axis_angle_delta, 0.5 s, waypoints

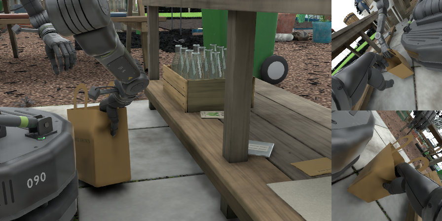R 346 -171 183, 12 7 -99, 36 93 11, 0, tips 15 42 123, 21 53 125, 4 53 124, -12 53 120, -24 51 106. L 428 117 329, -11 -32 -94, 32 89 -34, 44, tips 15 -17 124, 21 -76 125, 4 -76 125, -12 -77 122, -28 -78 109. Camera -448 -853 550, 81 51 -28, 53 -85 -1

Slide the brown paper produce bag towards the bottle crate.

right position: -1.7 -1.8 -2.1; rotation: -0.97 -0.06 -0.23 0.1; thumb: 0.1 0.5 -0.2; index: 0.0 -0.4 -0.1; middle: 0.0 -0.2 -0.1; ring: 0.0 0.0 0.0; little: 0.0 0.0 0.0
left position: 0.0 0.0 0.0; rotation: 0.88 0.43 -0.22 0.1; gripper: 4.4; thumb: 0.0 0.1 0.0; index: 0.0 0.0 0.0; middle: 0.0 0.0 0.0; ring: 0.0 0.0 0.0
